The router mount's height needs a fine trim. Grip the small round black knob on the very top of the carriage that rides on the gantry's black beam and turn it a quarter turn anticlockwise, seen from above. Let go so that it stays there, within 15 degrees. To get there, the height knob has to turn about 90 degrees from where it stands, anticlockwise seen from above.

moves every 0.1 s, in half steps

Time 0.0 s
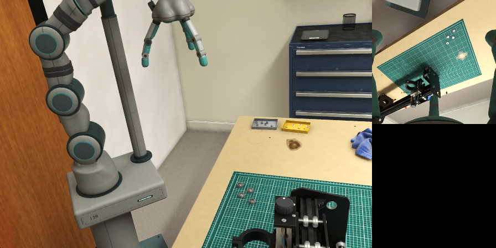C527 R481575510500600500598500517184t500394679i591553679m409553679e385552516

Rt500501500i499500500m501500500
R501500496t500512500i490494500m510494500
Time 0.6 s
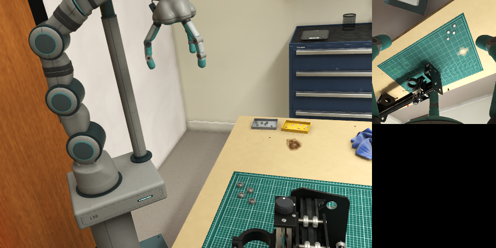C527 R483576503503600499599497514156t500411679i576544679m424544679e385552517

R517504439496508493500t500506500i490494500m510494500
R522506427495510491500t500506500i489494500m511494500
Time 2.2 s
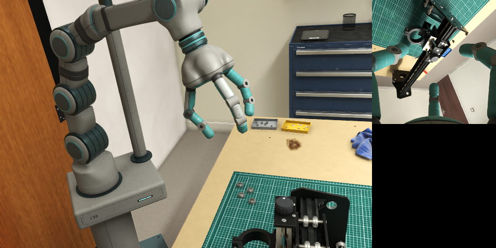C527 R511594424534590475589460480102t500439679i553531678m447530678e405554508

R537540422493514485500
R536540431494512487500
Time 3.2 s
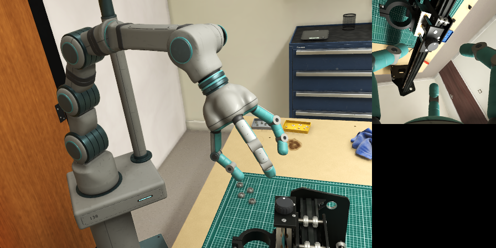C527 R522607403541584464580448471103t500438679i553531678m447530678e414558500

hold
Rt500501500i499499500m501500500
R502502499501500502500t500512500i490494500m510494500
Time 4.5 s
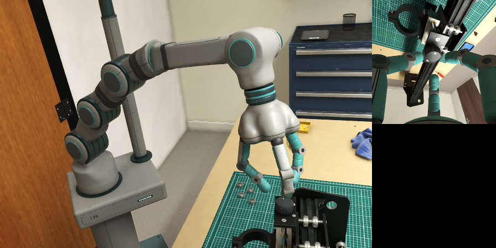C527 R530617398513596474589477461047t500467677i529517677m471517677e442577484

R512526490505504517500t500496502i503502502m497502502
R507522494506504513500
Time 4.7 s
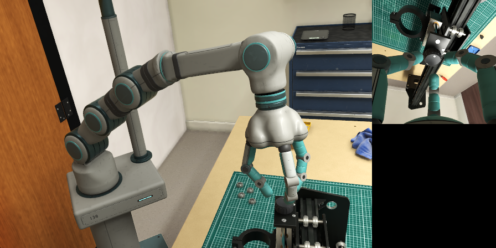C527 R531621396505597476590485459048t500465678i529517678m471517678e449585480

R503514495505502509500
R501508498
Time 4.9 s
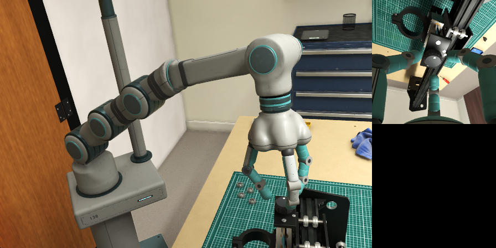C527 R532622396502597478590488458053t500464679i531518679m469518679e454592477

R500504500501500502500
hold
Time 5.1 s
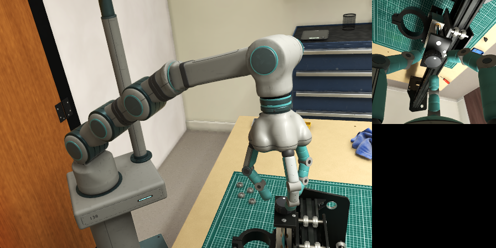C527 R531622396502597478590489458053t500464679i532518679m468518679e454593477

hold
R500500500t500501500m501500500
R499502498t500505500i496498500m504498500
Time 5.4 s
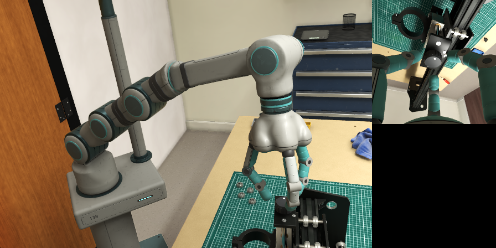C527 R531623396502597478590489458053t500464679i532518679m468518679e454593477

R499506498
R497510497t500501500i499499500m501499500
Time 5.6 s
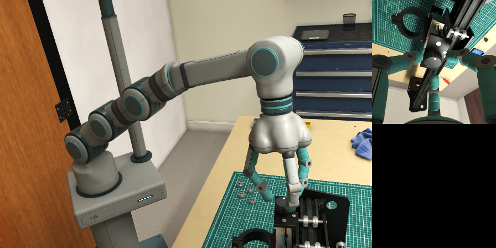C527 R531623396502597478590489458047t500468679i529517679m471517679e454593477

R497514497t500505498i494496498m506496498
R499512498t500501500i499499500m501499500
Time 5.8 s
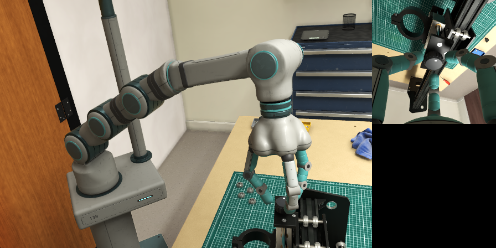C527 R531624396502597478590489458046t500468679i529517679m472517679e453591478

R499508498
Rt500498501
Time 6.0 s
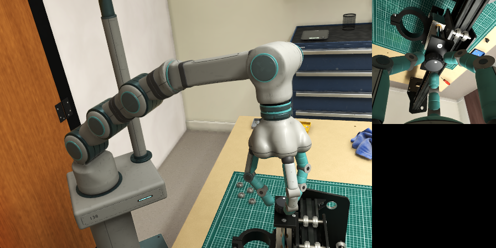C527 R531626395502597478590489458042t500469679i527515678m473515678e452591478

hold
hold
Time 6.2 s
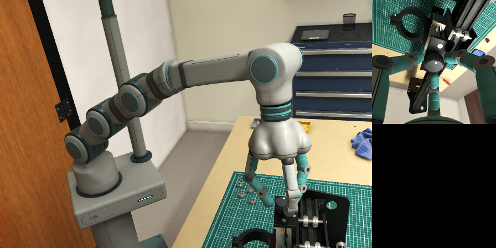C527 R531626395502597478590489458043t500468679i527516678m473516678e452590478

Rt500505500i496498500m504498500
hold
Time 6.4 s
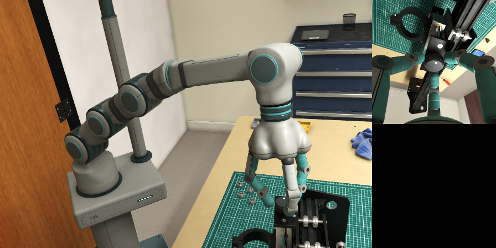C527 R531626395502597478590489458039t500471679i526515679m475515679e452590478

Rt500505500i496498500m504498500
Rt500505500i496498500m504498500
Rt500501500i500499500m500499500
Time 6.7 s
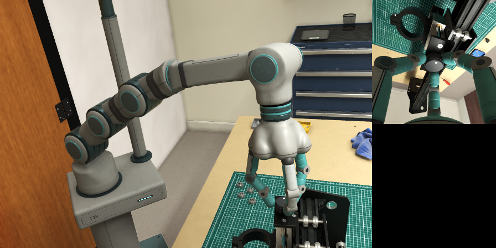C527 R531626395502597478590489458034t500473680i524514679m477514679e452590478

Rt500508496i490494495m510494495
Rt500516491i480489488m519489488
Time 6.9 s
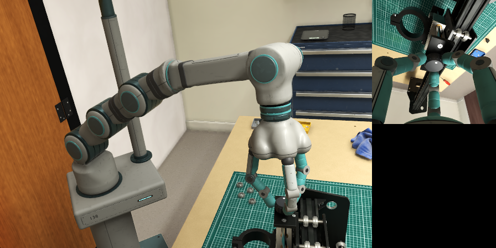C527 R531626395502597478590489458032t500474679i523513678m477513678e452590478

Rt500520489i476486485m523486485
R500498500500496500500t500520490i476486485m524486485
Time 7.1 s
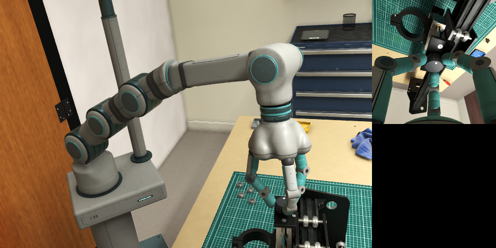C527 R531626395502598478590489459031t500475678i522513678m478513678e452590478

R500498500500490500500t500520489i475485484m525486484
R500498500500480500500
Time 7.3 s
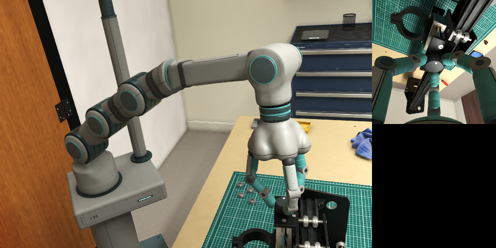C527 R531626395503598478592489463031t500475678i522513678m478513678e452590478

R498498501500470500500t500521489
R498498501499464498500
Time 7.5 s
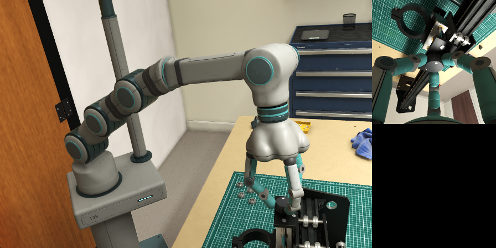C527 R531626395506598479596489476031t500475678i522513678m478513678e450587479

R498498501499462498500
R498498501500462500500
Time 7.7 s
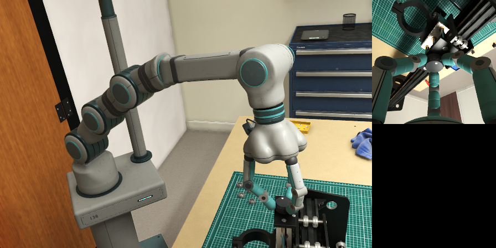C527 R531626395509597480599489490031t500475678i522513678m478513678e447584479

R500498500500464500500
R500498500500464500500
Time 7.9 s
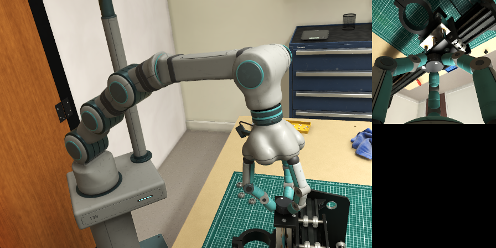C527 R531626395512598481599489504031t500475678i522513678m478513678e446583479

R498498501500464500500
R498498501500464500500
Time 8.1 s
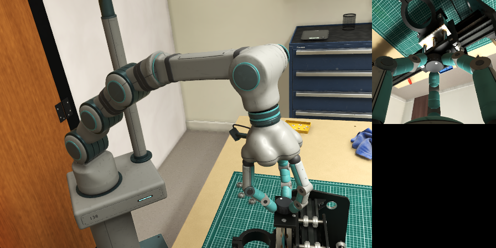C527 R531626395514598483598489518031t500475678i522513678m478513678e445582479

R500498500500462500500
R500498500500462500500
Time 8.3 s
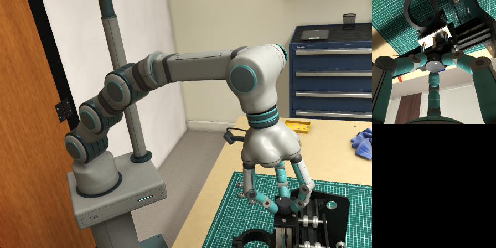C527 R531626395516598485594489532031t500475678i522513678m478513678e445582478

R498498501499464498500
R498498499499464498500
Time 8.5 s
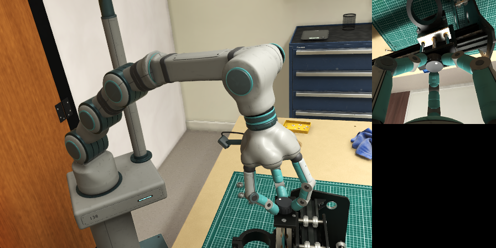C527 R531626395519597487588488545031t500475678i522513678m478513678e444582478

R499498498500464500500
R499498498500464500500
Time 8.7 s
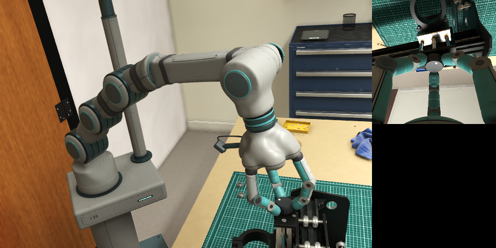C527 R531626395520597490581489557031t500475678i522513678m478513678e444583477

R498498501500462500500
R500498500500462500500
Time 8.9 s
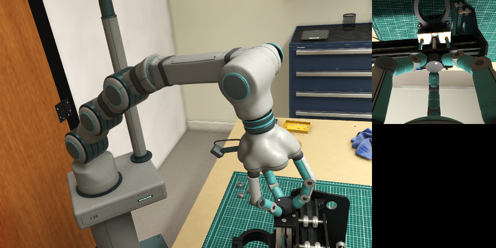C527 R531626395521597493572489569031t500475678i522513678m478513678e444584475

R499498498500464500500
R499498498500464500500
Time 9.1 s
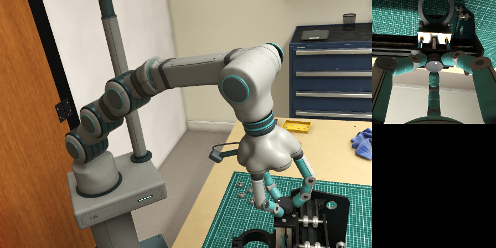C527 R531626395522597496564489576031t500475678i522513678m478513678e445586474

R499498498500464500500
R500498500500468500500
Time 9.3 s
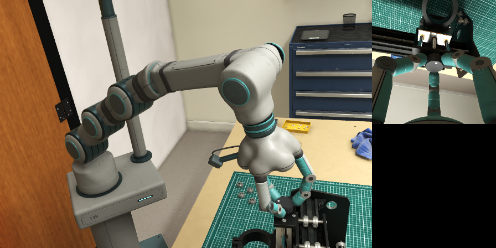C527 R531626395522598499550489586031t500475678i522513678m478513678e446589471

R498498501500476500500
R498498501500486500500
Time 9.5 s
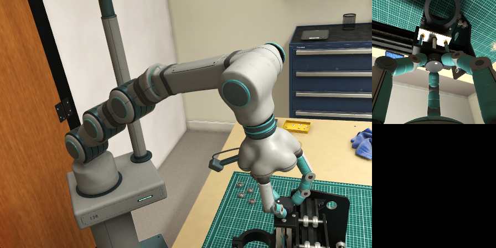C527 R531626395522597501544489589031t500475678i522513678m478513678e447591470

R498498501502494499500
hold
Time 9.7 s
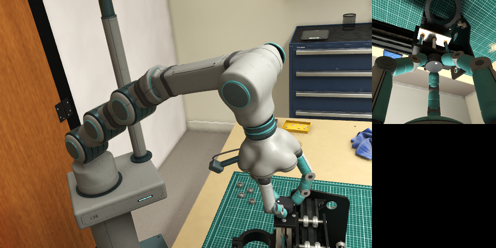C527 R531626395522597502541489590031t500475678i522513678m478513678e448592469

hold
Rt500515493i481488489m520489489
Rt500505498i493496497m507496497
Rt500499500i501501500m499500500
Rt500497500i503502500m498502500
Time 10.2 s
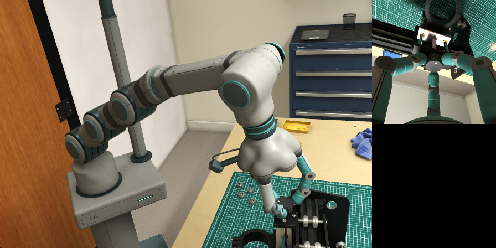C527 R531626395522597502541489590032t500474679i522514678m477513678e448592469

Rt500496499i504502499m496502499
R500500500t500493500i506503500m495504500
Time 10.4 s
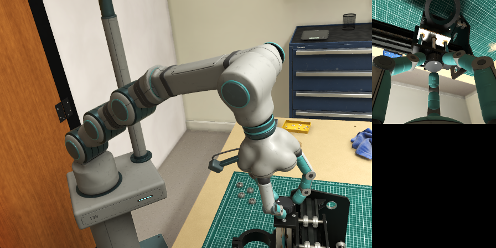C527 R531626395522597502542488590038t500472678i524515678m475514678e448592469

Rm495503500
Ri503501501m497502501
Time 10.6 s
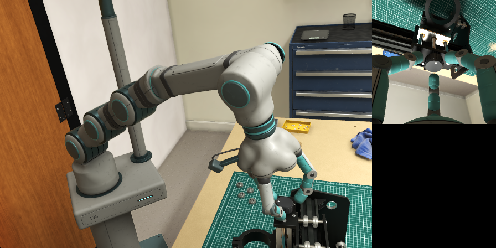C527 R531626395522597502542488590045t500468678i527517678m472516678e448592469

R500498500t500494500i506503500m495503500
R500494500496502499500t500484500i514508500m487508500
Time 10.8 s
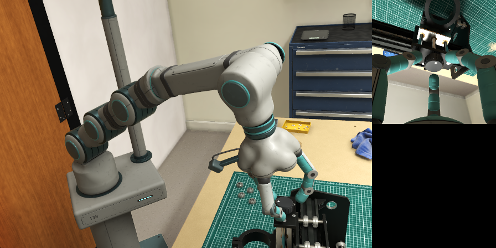C527 R531626395522597502542488590051t500464679i530518678m469518679e448592469

R499486502493502496500
R495472506489502493500
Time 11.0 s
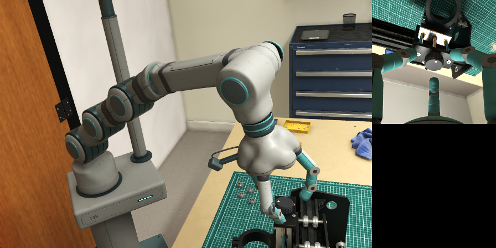C527 R531625395523597500542490590068t500455679i537522678m463522678e446588471

R490464509484504490500
R486458515480504489500
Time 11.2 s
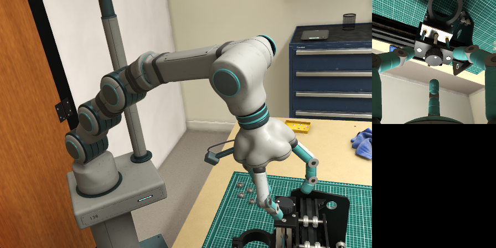C527 R530621396527596494543494590079t500450679i542525678m458525678e441580476

R480456518478504488500
R475454522478506488500
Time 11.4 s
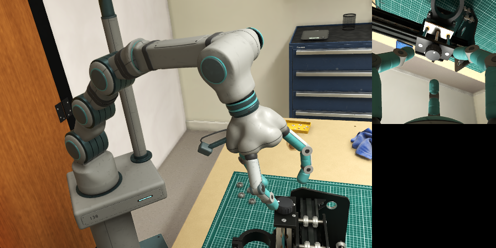C527 R528616397531594485544499590079t500450679i543525678m457525678e433571483

R471448528478506488500
R469450530479506487500e423440565
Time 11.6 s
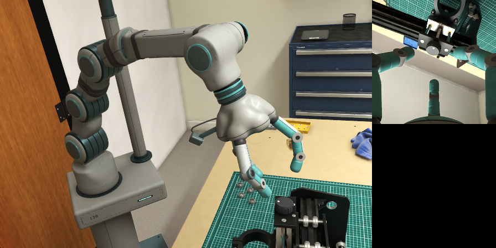C527 R525610400535591477546504588079t500450679i543525678m457525678e425564491

R467456529482504489500
R471468528485504492500
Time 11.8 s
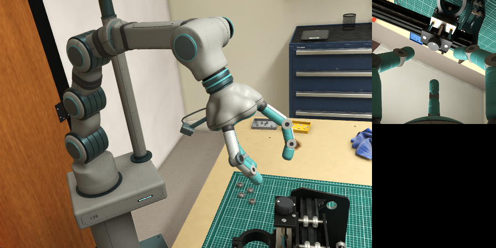C527 R522605403539587470548508587079t500450679i543525678m457525678e417559497

R479476519489504493500
R488490510495502497500
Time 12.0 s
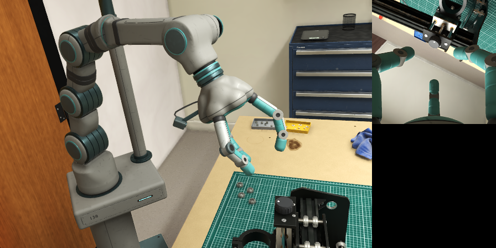C527 R520603405541585466550511586079t500450679i543525678m457525678e412556502

hold
hold
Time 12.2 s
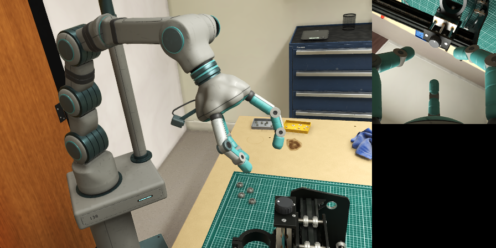C527 R519602406542584465550511586079t500450679i543525678m457525678e411556502

hold
R500498500
